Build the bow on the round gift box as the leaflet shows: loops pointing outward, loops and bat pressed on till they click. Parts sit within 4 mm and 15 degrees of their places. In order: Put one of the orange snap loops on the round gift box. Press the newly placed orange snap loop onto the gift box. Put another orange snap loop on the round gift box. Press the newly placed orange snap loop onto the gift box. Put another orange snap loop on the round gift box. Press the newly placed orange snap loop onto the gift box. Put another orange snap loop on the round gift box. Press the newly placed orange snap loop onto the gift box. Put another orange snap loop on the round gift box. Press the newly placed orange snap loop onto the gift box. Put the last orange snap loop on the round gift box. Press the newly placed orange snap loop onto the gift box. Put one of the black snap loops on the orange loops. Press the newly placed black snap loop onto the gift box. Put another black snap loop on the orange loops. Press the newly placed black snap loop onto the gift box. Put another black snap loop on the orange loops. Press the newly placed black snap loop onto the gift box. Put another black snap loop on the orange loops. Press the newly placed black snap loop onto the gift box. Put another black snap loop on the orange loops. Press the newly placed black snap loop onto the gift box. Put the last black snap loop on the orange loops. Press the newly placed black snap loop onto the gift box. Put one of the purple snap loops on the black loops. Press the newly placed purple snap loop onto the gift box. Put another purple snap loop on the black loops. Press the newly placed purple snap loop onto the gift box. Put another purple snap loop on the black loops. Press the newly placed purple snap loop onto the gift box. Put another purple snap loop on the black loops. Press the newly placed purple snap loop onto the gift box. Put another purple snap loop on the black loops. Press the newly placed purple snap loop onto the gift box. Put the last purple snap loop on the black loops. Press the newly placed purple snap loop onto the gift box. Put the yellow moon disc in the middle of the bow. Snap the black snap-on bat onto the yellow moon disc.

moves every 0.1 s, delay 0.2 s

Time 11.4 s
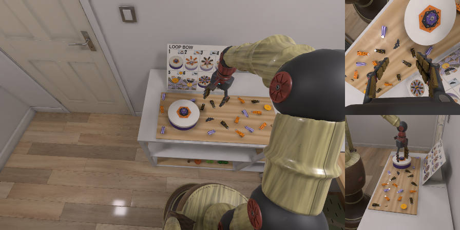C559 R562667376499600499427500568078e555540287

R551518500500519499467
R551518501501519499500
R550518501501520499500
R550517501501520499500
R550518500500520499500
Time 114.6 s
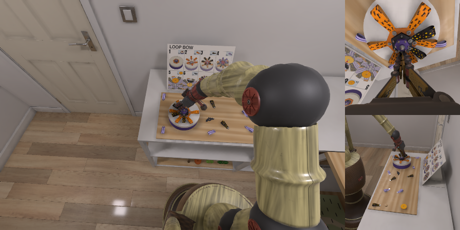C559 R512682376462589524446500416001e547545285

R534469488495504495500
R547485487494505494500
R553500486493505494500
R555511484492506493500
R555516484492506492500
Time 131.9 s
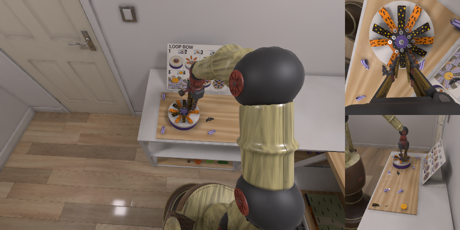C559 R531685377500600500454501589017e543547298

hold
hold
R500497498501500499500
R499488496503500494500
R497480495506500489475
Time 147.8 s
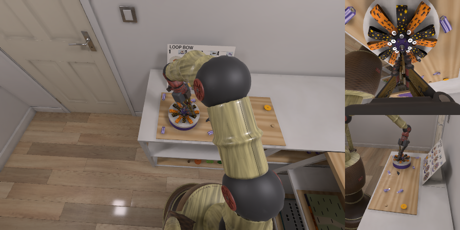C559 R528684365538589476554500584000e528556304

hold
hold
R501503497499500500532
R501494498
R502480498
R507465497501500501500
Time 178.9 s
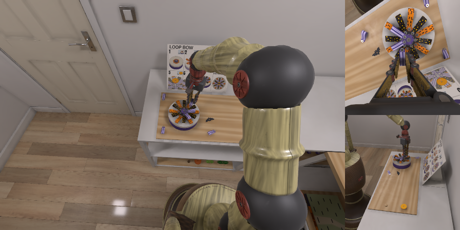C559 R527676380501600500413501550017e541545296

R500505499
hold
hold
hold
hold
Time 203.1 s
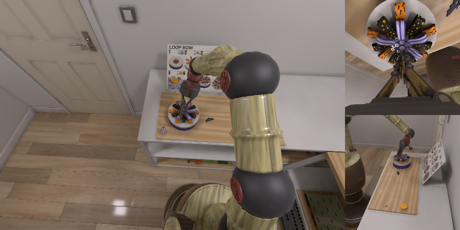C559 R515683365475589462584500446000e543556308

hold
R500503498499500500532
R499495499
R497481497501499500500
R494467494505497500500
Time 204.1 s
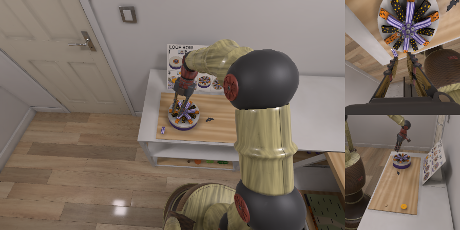C559 R507670359481594471589504454031e540546296

R466524477512488496500
R474535480511488496500
R481541486511488495500
R489541492510489496500
R495536495509491496500
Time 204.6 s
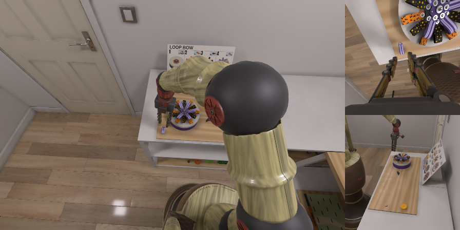C559 R490682348493599488597504476032e529543285

R500527498507494497500
R501518499504496498500
R501508499502498499500
R501501499501499500500
hold
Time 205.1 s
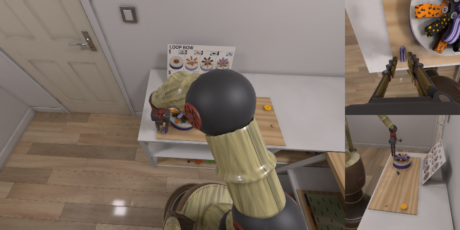C559 R488698346500600499599500489032e522548287

hold
R502505500500499500500
R502511501500498500500
R502513500500498500500
R501509499
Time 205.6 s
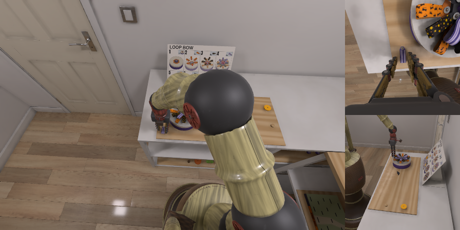C559 R488699347500600500600500490032e522549287

R501504498
hold
hold
R501498499500500500481
hold
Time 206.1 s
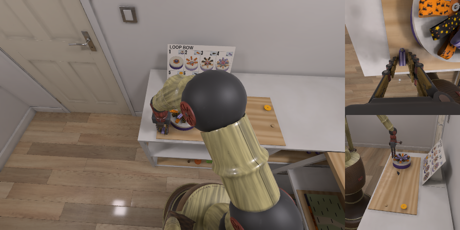C559 R489703347500600500600500492032e521551289

hold
hold
hold
hold
hold
hold
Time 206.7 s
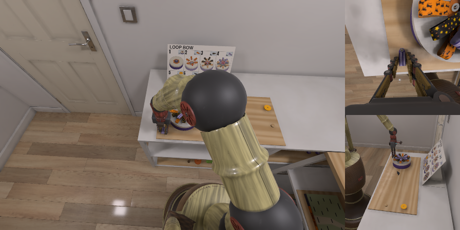C559 R489703347500600500600500492021e521551290

hold
R500498499500500500492
hold
hold
hold
hold
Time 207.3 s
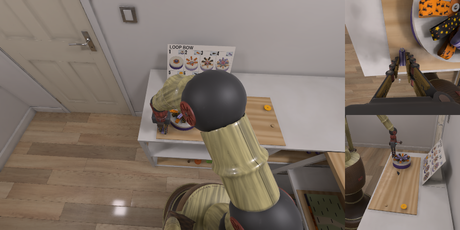C559 R488703347500600500600500492018e521551290

hold
hold
R501488499501503500504
R501476499501508500500
R502463500500519500500
R504457502499530500500
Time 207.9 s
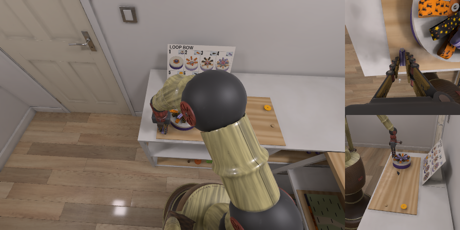C559 R489702346500600500600500490017e521550289

R507453507500537500500
R511454512500540500500
R517459520500541500500
R524467527499541500500
R528480533500540500500
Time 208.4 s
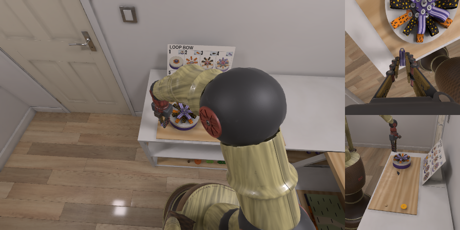C559 R491681350500600501582500442017e528541280

R530492535500540500500
R528505533500538500500
R525513528501535500500
R517518517501527499500
R508517507501518499500
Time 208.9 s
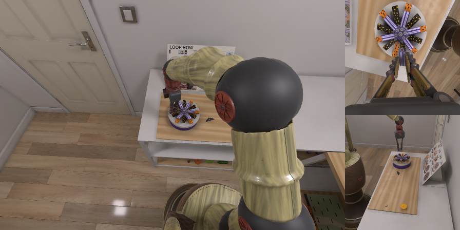C559 R505674368499600499518499402017e534544289

R502511501501509500500
R500505499
R501500499
hold
hold
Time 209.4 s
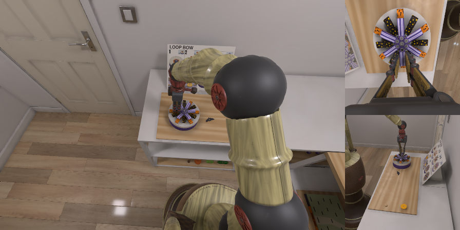C559 R509681371500600500494500400017e534546292

hold
R500501498
R500504498
R500507498
R501507499500500500510
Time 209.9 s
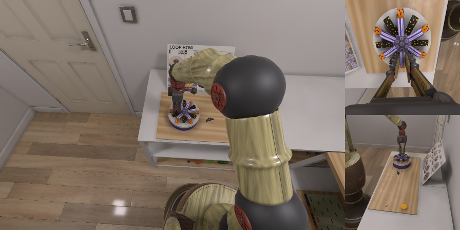C559 R508682371500600500495500400017e534547293

R501505499500500500508
hold
hold
hold
hold
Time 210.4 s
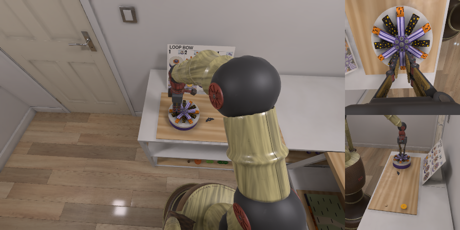C559 R508684372500600500495500400017e533548294

hold
hold
hold
hold
R501500497500500501500
R504491498500500506500
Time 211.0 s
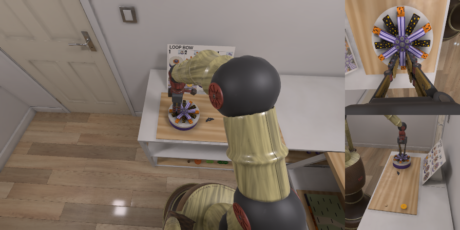C559 R508684372500600500495500400024e533548294

R506482498501500512475
R507480499501500517500
R506486498501499519500
R506496498501499520500
R505501500501500520500
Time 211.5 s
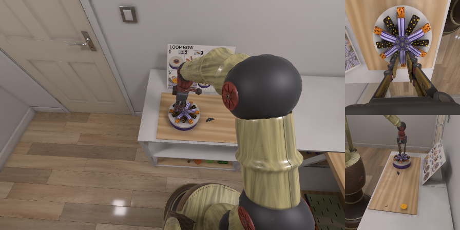C559 R510679371485599501495500400025e539544290

R504504500501500516500
R503505499501500512500
R501503498501500507500
R501501498
hold
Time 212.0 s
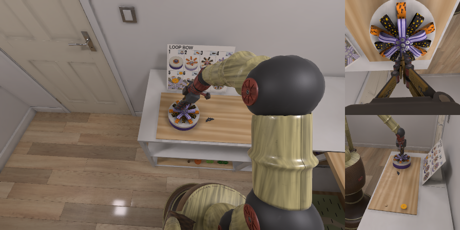C559 R511680372457590502495500400000e547547292

hold
R501502499
R501505498
R500506498
R500504497
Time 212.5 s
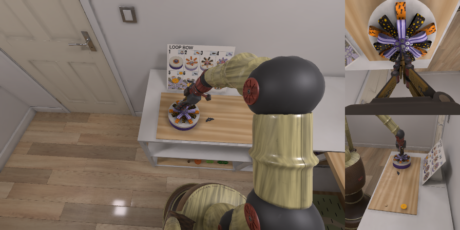C559 R512682372455589502495500400000e548548293

R501508496
R501512494
R501513494
hold
hold
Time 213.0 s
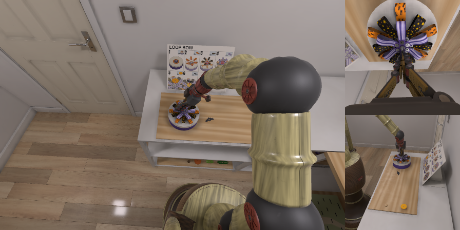C559 R512683372454589503495501400000e548548294

R501504497498500500540
R501495499498500500540
R503480500499499499540
R509465500501498498540
R523462500502497497540
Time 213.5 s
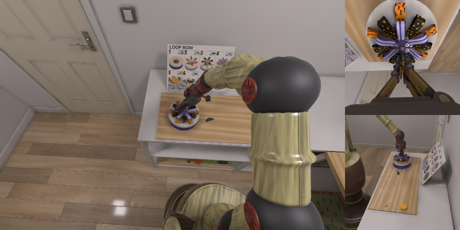C559 R512683372455589502495500400000e549548294

R538471501502496496540
R549483504502496495540
R555492507502495495533
R557499506501495495500
R557503505501495494500
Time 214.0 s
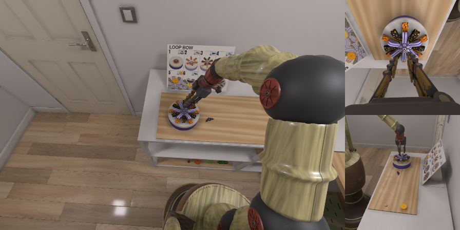C559 R528668374460592503501503400038e555542287

R557505505502495494500
R557506505502495494500
R557508505501495494500
R557508505501495494500
R557510505501495494500
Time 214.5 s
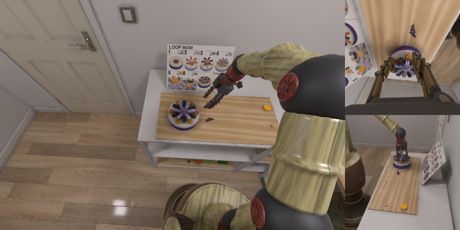C559 R554670376467594502510505401058e562544290

R556510505502495494500
R556511505502494494500
R556511505501494494500
R557512506501495494500
R556513506501495494500
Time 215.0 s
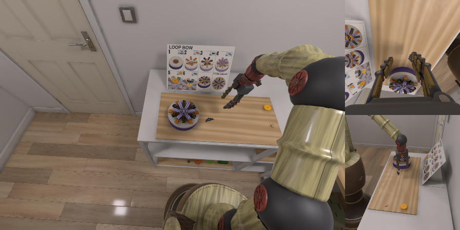C559 R585676380477597501521506402057e574551296

R556513505501495494500
R556513505501495494500
R556513505501494494500
R556513505501494494500
R555514505501495494500
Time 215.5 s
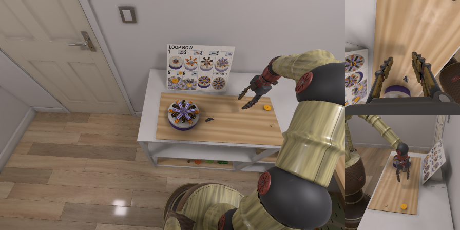C559 R613683383485599500530505405057e586560302

R555515505501495494500
R555515505501495494500
R554514505501495494500
R548513504500495495500
R540511504500496495500
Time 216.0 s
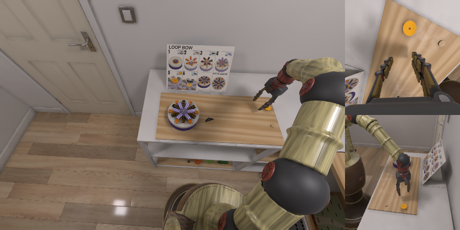C559 R641691386494600500540503408058e598572307

R529508503500497496500
R519505501501498497500
R510502500
hold
hold
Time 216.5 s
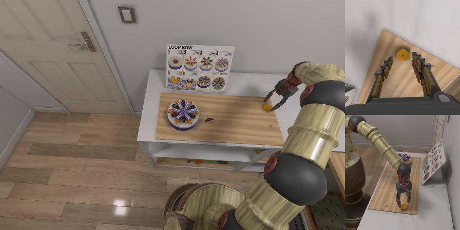C559 R656696388499600500545500411058e604579309

hold
hold
hold
R497498500
hold
hold
